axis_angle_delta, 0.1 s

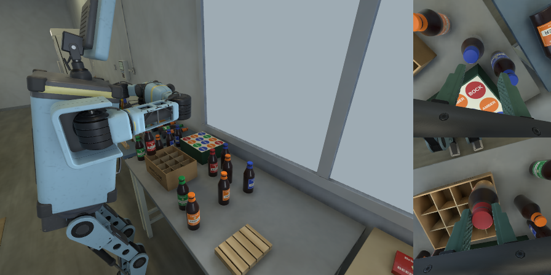R 303 123 1046, -10 0 -100, 0 100 0, 29. L 529 298 996, -5 7 -100, 76 65 1, 47. Base. Camera -25 -883 1444, 54 73 -42, 80 -60 -3

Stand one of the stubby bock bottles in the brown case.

right position: -0.1 -0.3 -2.0; rotation: -0.68 0.18 -0.71 0.1; gripper: 0.0
left position: 0.0 0.0 0.0
base: 0.0 0.0 0.0
